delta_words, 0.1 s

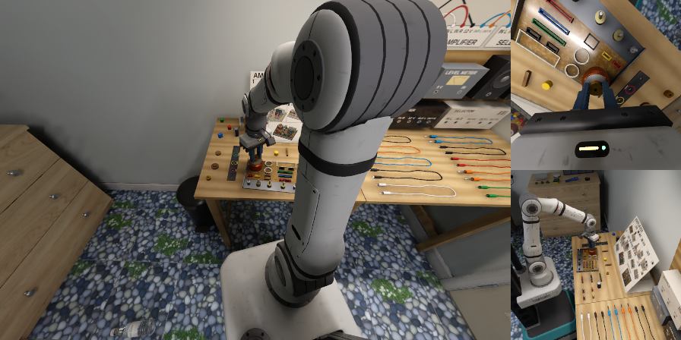R 2 487 474, 0 100 0, -81 0 -59, 23. Base. Head -14 50. Camera 552, 0 77 64, 100 0 0

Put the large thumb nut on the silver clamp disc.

R left 1 away 1 ccw 22 open 15 B500500500
